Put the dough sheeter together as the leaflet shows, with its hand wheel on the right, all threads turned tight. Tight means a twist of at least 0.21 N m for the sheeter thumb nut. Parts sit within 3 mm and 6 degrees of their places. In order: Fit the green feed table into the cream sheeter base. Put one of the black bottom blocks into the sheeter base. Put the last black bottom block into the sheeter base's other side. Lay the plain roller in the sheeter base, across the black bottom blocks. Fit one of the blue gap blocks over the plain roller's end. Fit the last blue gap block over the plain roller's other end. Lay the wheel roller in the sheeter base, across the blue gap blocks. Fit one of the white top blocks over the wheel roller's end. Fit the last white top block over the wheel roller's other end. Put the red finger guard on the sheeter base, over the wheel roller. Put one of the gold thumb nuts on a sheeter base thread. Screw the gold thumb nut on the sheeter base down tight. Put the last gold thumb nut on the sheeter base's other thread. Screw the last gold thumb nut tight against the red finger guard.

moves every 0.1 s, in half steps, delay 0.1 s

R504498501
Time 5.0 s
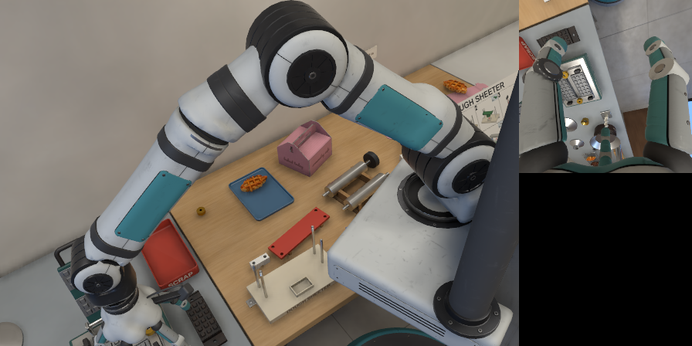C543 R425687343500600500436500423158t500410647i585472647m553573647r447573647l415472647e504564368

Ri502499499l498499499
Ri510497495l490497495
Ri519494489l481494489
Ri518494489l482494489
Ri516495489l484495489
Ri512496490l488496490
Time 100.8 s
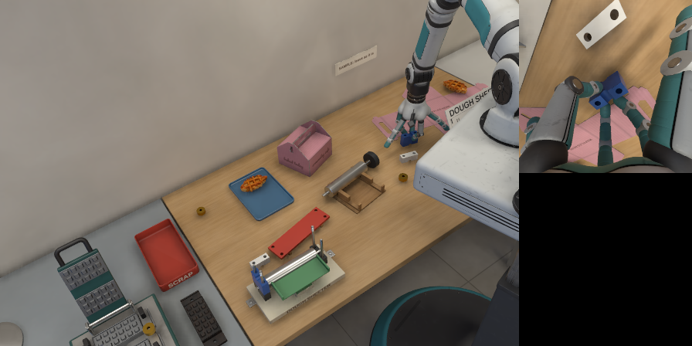C543 R602760557500600500474500597021t500482647i613463629m511515648r489515648l387463629e606605515

Rt500503498m497497498r502497498
Rt500509494i497501503m494492495r505492495l502501502
Rt500515490i494502505m491488491r508488491l504501504
Rt500517490i494502505m491487491r509487491l506502505
Rt500517490i494502505m492486491l506502505
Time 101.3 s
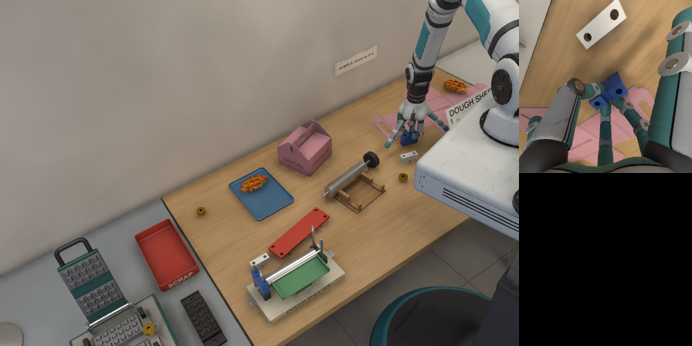C543 R602760557500600500474500597017t500483646i608465633m509514646r491513646l390464632e606605515

Ri494502505l506502505
Ri494502505l506502505
Ri494502504r507487492l506502504
Ri494502504m493486492l506502504
R497486493i495502503l506502504
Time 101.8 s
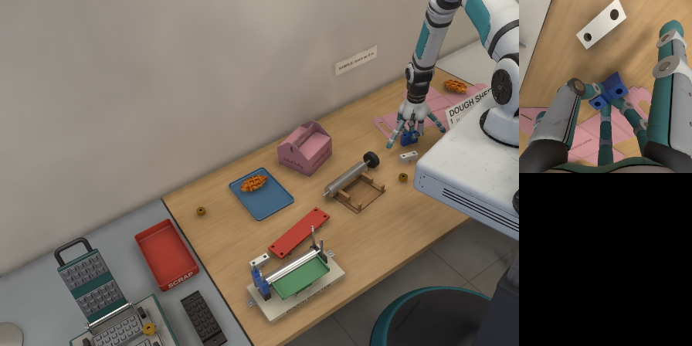C543 R602760557500600500474500597017t500483646i600468640m509513646r491513646l400467639e606605515

R489464483500498500500i494502503l507502504
R473448464500492500500
R454444439500486500500i495502503m494486492r506487493l507502504
R438450417500474500500i495502503l506502503
R430454406500462500500
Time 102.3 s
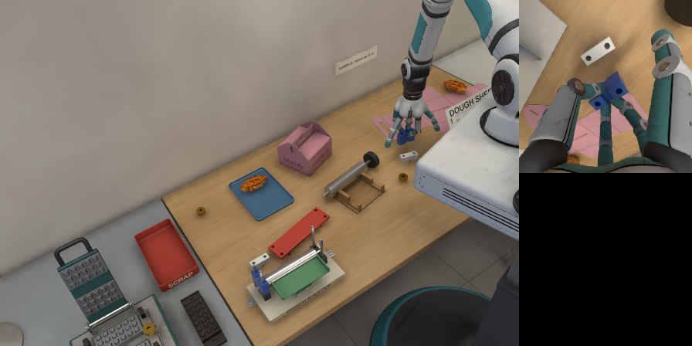C543 R593749545500600500463500593017t500483646i593470644m509513646r491513646l408470644e600591509

R427460401500454500500
R427462399500450500500
R427464399498450500500
R427466399498450500500
R425470400500448502500
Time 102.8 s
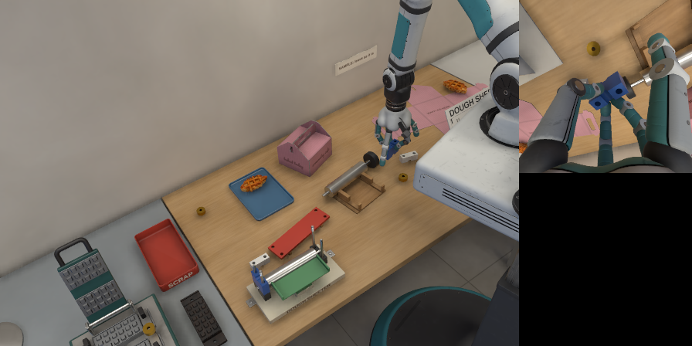C543 R573739519501600500426500567017t500483646i590471645m509513646r491513646l411471645e583578496

R425470398500448502500
R425470398498450500500
R425472398498450500500m495485492r505486493
R425474400500450502500
R424476402500450502500
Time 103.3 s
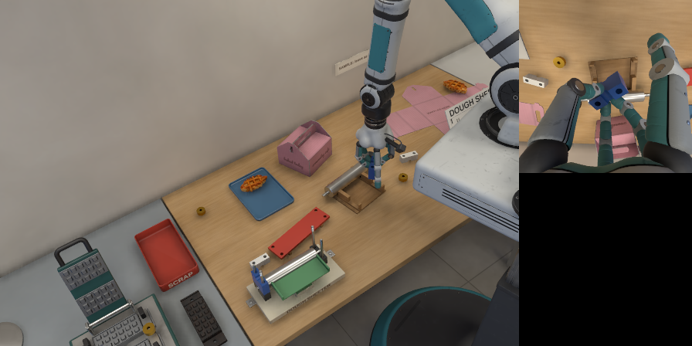C543 R552732491500600501403500526017t500483646i590471645m509513647r491513647l411471645e567569477

R423474402498450500500
R420472403498448500500
R420470405498448502500
R420472405498450502500
R418474405500452502500
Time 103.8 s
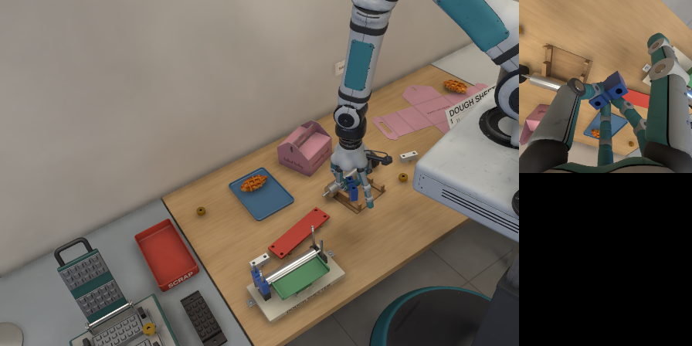C543 R531725465500600500402500478017t500483646i590471645m509513647r491513647l411471645e557564454

R416478403500454502500
R419482407498462502500
R428490415498474500500
R439496430498486500500m496485492r504486492
R454500447498494502500
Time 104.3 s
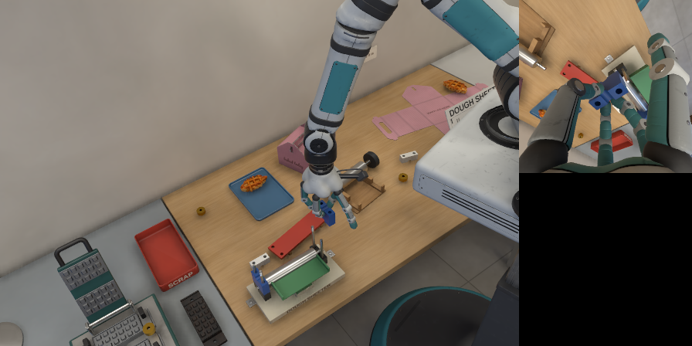C543 R511722442501600501413501450017t500483646i590471645m510513647r491513647l411471645e551565437

R472500468
hold
R500498498
hold
hold
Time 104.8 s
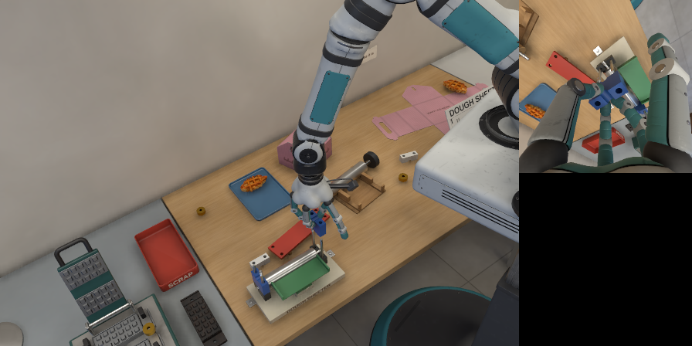C543 R507722437500600500414500449017t500482646i590471645m510513647r491513646l411471645e550566434

hold
hold
R505498503r503486493
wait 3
R502500500
R502502500500500498500
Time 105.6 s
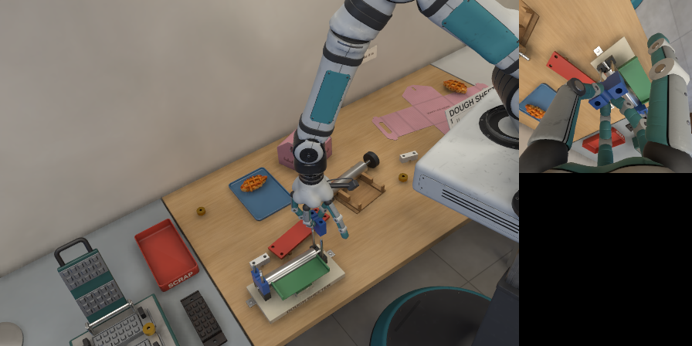C543 R507722438500600500414500449017t500482646i590471645m510512647r491513646l411471645e550567435

R502506502
R502508502500500498500
R502508500
R502506500
R504506501
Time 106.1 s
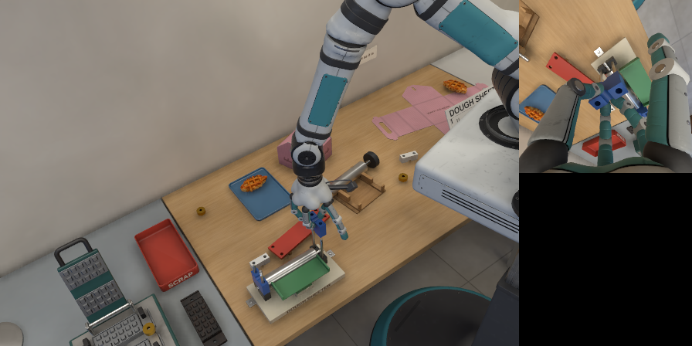C543 R507724438501600500414501449017t500482646i590471645m510512646r490513646l411471645e548569435

R504506501
R502508500t500518489m497485492r502486493
R502508500
R502504500
hold
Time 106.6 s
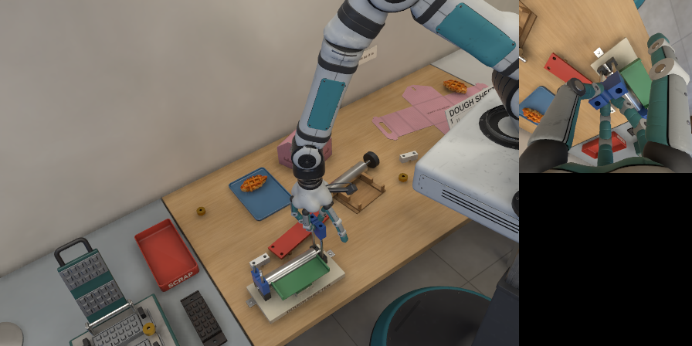C543 R507727438501600500414501449017t500482646i590471645m510512646r490513646l411471645e546570435

R504498499
hold
hold
R502498500
R502502500
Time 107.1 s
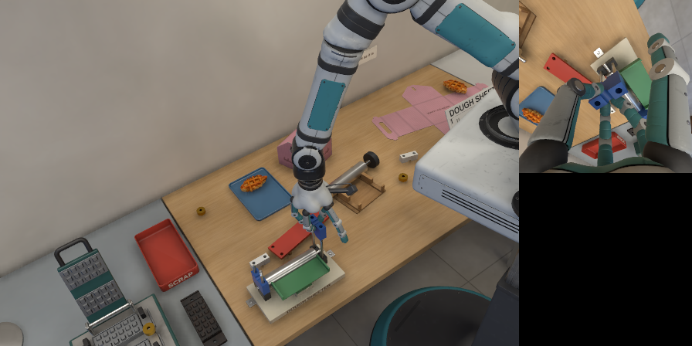C543 R507727438501600500414501449017t500482646i590471645m510512646r490513646l411471645e546570435

R504516501
R504534501
R504548501
R504558501
R504560501
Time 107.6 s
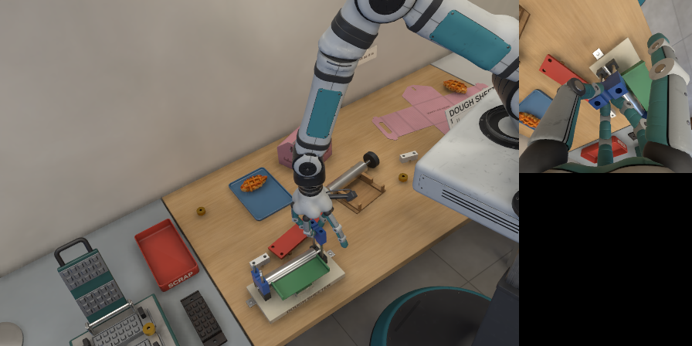C543 R507735438501600500414501449017t500482646i590471645m510512646r490513646l411471645e540578436

R504558501
R506548501
R506536501500500500500
R506518501
hold
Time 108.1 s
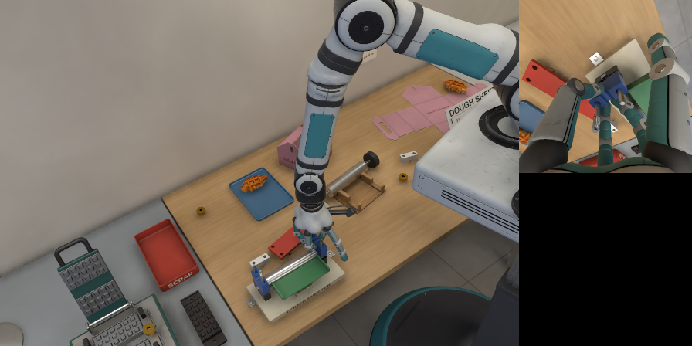C543 R507748438502600500414501449017t500483646i590471645m510512646r490513646l411471645e535588436

hold
R502498500
hold
Rt500519489m498485493r501485493
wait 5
Rt500518489m496487493r503487493
Rt500509495m499493497r501494497
Rt500499500m500499500r499500500
Rm501500500
Rm501501500r499500500
Rt500500499r499500500
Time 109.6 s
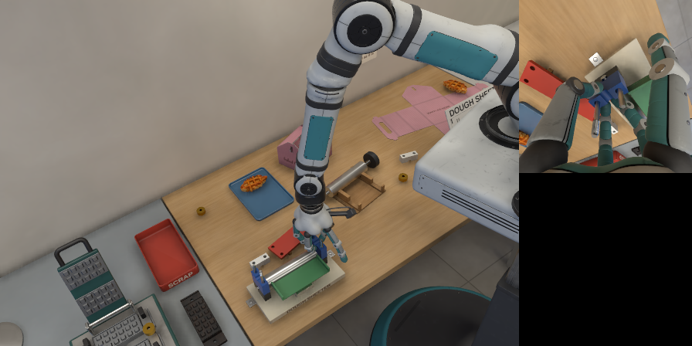C543 R507748438502600500414501449021t500480647i590471645m511514647r490515647l411471645e535588436

Rt500499500m501501500r498501500
Rt500495500i503499499m504505500r495505500l497499499
Rt500493500i512496493m506507499r494507499l488496494
Rt500495500i516494489m504506500r496506500l487496492
Rt500499500i515495490m502503500r499503500l485495489
Ri511496492l488496491
Ri508497493l489497492
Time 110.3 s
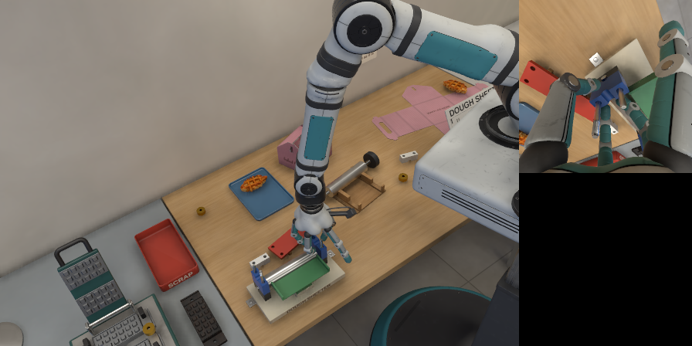C543 R507749438502600500414501449035t500474647i606466635m515520647r485521647l397466636e535588436

Ri505498495
Rl497499497
hold
Rm499500500
Rt500499500l497499497
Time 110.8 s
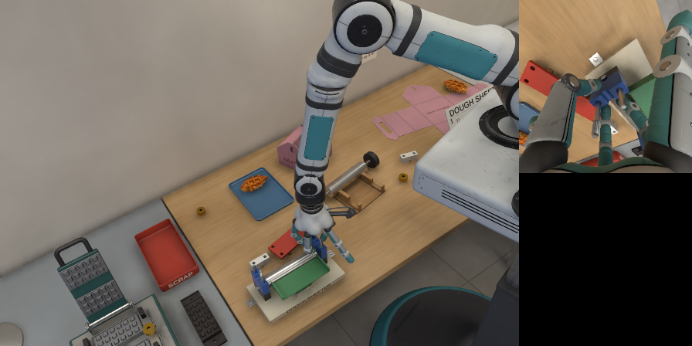C543 R507749438502600500414501449034t500475647i609464633m515520647r485521647l390464632e535588436

R504482499t500496500m502503500r498503500
R504458499t500492500m504506500r496506500l496499496
R504430501t500490500m506508500r494508500
R504410501t500491500m506507500r494507500
R515418526500508500500m504505500r496505500l498499498
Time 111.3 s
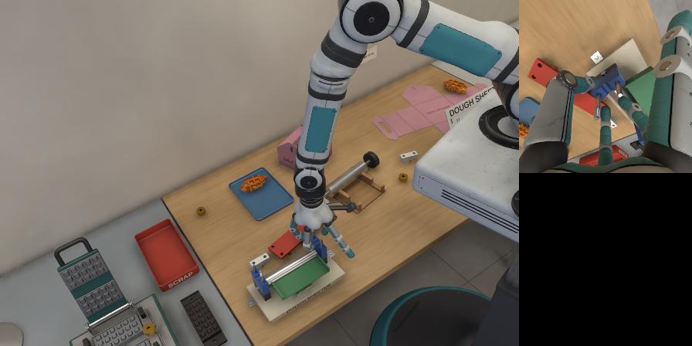C543 R507738438501600500414501449049t500467647i609464633m519526647r481526646l389464631e542577436

R530448563500522500500
R542482593500538500500
R545506599500550500500l497499497
R545520597500558500500
R543526595500560500500
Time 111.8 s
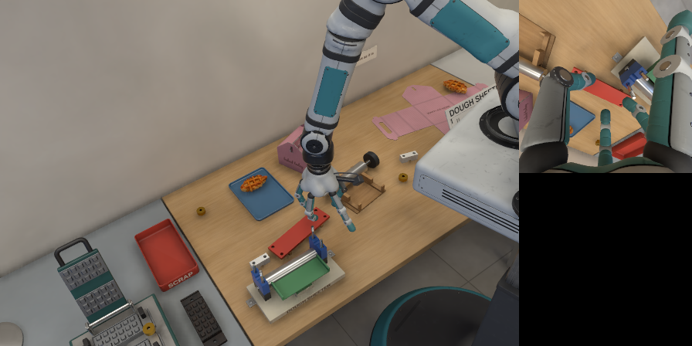C543 R515730458501600499402501478058t500463647i609464633m522530647r478530647l389464631e548572451

R543526595502560500500
R543528595502560500500
R543530595502560500500
R545532595502560500500
R546530593502560500500
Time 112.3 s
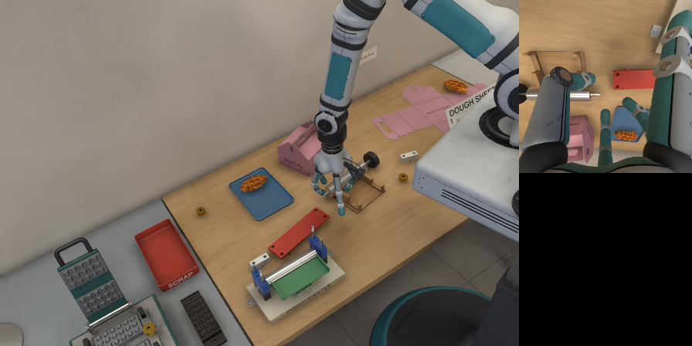C543 R526738484500600499406501534058t500463647i609464633m522530647r478530647l388464630e552579471

R546530593502560500500
R545530589502554500500
R542528582502544500500
R535522569502530500500
R528516551502516500500
